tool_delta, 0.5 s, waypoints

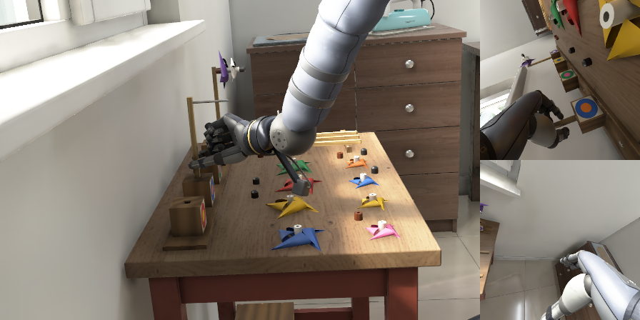R 377 -26 1610, 0 100 0, -76 0 65, 96, tips 15 -12 123, 21 106 124, 4 106 125, -13 107 122, -28 104 102. L -102 302 1028, -94 32 12, -11 7 -99, 7, tips 15 -31 125, 15 -63 126, 7 -42 69, -10 -41 62, -21 -39 56. Base. Camera 393, -2 29 96, 100 8 0

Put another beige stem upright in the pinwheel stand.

Rt500500500 L504500487498501498501t501500500i500500500m499501503r500500504l500500503 B500500500
